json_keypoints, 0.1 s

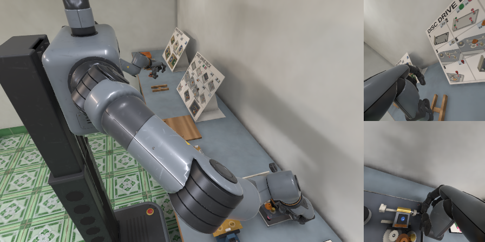R 594 -384 33, -6 14 -99, 92 -39 -11, 0, tips 17 38 107, 24 51 109, 6 44 67, -13 41 60. L 359 619 150, 20 28 -94, -74 -59 -33, 20, tips 17 -21 108, 26 -71 109, 6 -44 74, -13 -40 66. Base. Camera 132 -642 714, 23 77 -60, 96 -29 0
{"right": {"points": [601.6, -401.0, 151.2, 585.2, -380.0, 33.8, 603.5, -387.7, 31.6], "thumb": [17.0, 38.1, 107.3], "index": [24.3, 51.0, 109.4], "middle": [5.6, 44.0, 67.3], "ring": [-13.3, 41.3, 60.0]}, "left": {"points": [335.8, 585.8, 263.1, 344.9, 607.7, 143.8, 374.1, 631.1, 156.9], "thumb": [17.4, -21.5, 107.6], "index": [26.2, -71.5, 108.6], "middle": [5.6, -43.8, 74.4], "ring": [-13.1, -40.4, 66.3]}, "base": [0.0, 0.0, 0.000]}

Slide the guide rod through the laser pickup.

{"right": {"points": [601.8, -396.9, 152.1, 585.3, -376.0, 34.7, 603.7, -383.7, 32.5], "thumb": [18.1, 41.3, 106.0], "index": [24.3, 46.2, 106.3], "middle": [5.6, 44.0, 67.4], "ring": [-13.4, 41.3, 60.1]}, "left": {"points": [335.6, 585.9, 263.1, 344.5, 607.7, 143.7, 374.1, 631.4, 157.0], "thumb": [17.5, -21.5, 107.6], "middle": [5.6, -43.8, 74.5], "ring": [-13.4, -40.8, 66.1]}, "base": [0.1, 0.0, 0.001]}
